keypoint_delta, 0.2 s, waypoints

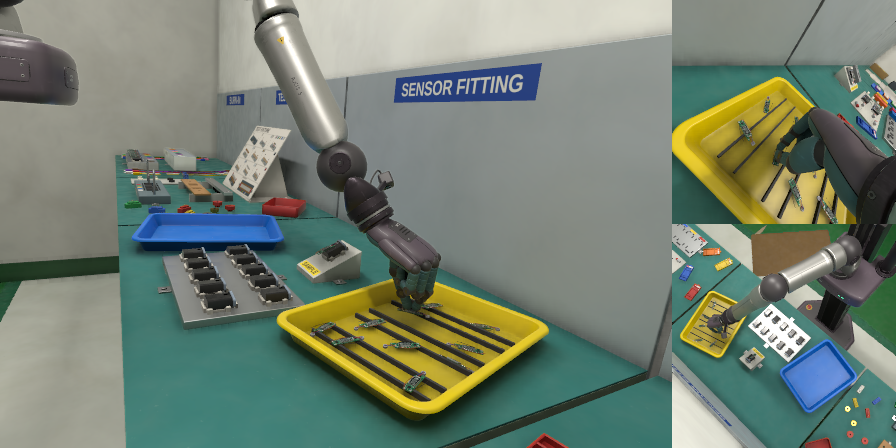R 138 260 607, 10 99 7, 86 -5 -51, 0, tips 15 39 124, 16 53 125, 7 44 65, -10 41 57, -21 41 52. Base. Camera 1096, 2 23 97, 100 -7 0

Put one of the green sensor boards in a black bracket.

R500500500t501504499i500496499m500500501r499502500l500500500 B500500500
